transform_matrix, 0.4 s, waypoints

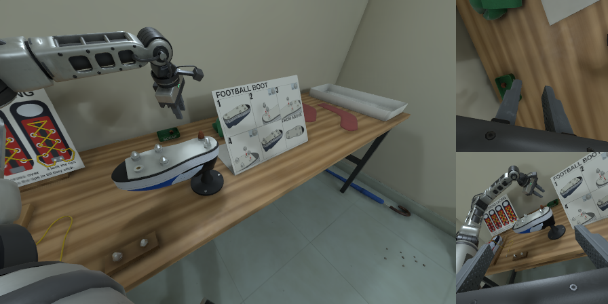R 299 -192 340, 28 95 -16, 88 -32 -37, 110. L 519 391 202, 37 16 -91, -87 -28 -40, 29. Base. Camera 119 35 428, 72 32 -62, 41 -91 0
right matrix: 0.396 0.875 0.278 0.299 0.037 -0.317 0.948 -0.192 0.917 -0.365 -0.158 0.340; gripper: 0.110
left matrix: 0.323 -0.870 0.372 0.519 -0.946 -0.284 0.157 0.391 -0.031 -0.403 -0.915 0.202; gripper: 0.029
base: 0.000 0.000 0.000

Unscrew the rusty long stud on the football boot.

right matrix: 0.396 0.875 0.278 0.299 0.037 -0.318 0.948 -0.192 0.917 -0.365 -0.159 0.340
left matrix: -0.012 -0.993 0.119 0.466 -0.999 0.017 0.046 0.302 -0.047 -0.119 -0.992 0.227
